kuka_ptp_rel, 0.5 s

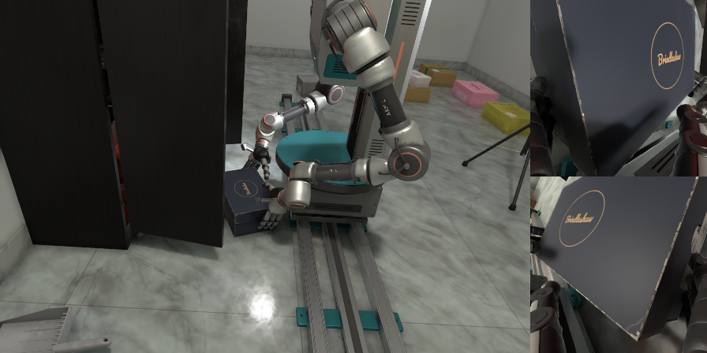R joints -16 17 -32 99 60 -48 60, 292 -28 88, 11 81 -57, 63 -51 -59, 126, tips 0 -76 145, 23 79 144, 0 79 144, -23 79 144. L joints -38 18 -17 111 50 -35 98, 242 151 94, 40 -64 -66, 9 -69 72, 126, tips 0 76 145, 23 -80 144, 0 -80 144, -23 -80 144. Torso joints 219. Base. Camera 267 1258 879, -1 -86 -51, -100 -3 7

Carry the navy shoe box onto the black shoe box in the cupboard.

R: PTP_REL {A1 3.46, A2 1.88, A3 2.50, A4 5.75, A5 -0.38, A6 -5.96, A7 7.00}
R: GRIP(119.0)
R: SET_index({index_x 0.0, index_y -4.5, index_z 1.3})
R: SET_middle({middle_x 0.0, middle_y -4.0, middle_z 1.9})
R: SET_ring({ring_x 0.0, ring_y -4.2, ring_z 1.9})
L: PTP_REL {A1 -1.05, A2 -1.28, A3 -1.38, A4 4.99, A5 -4.81, A6 6.14, A7 -6.09}
L: GRIP(119.6)
L: SET_index({index_x 0.0, index_y 6.6, index_z 1.4})
L: SET_middle({middle_x 0.0, middle_y 4.9, middle_z 1.1})
L: SET_ring({ring_x 0.0, ring_y 5.7, ring_z 0.5})
